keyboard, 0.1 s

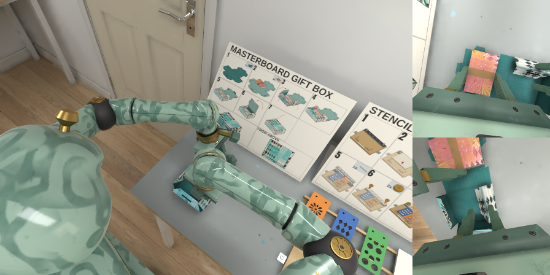R 30 715 303, -4 99 14, 79 11 -60, 31. L 80 730 413, 28 94 -21, -59 0 -81, 57. Base. Camera 748, 5 82 58, 100 -6 0

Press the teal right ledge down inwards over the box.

R> a1 f3 w1 x1 L> x12
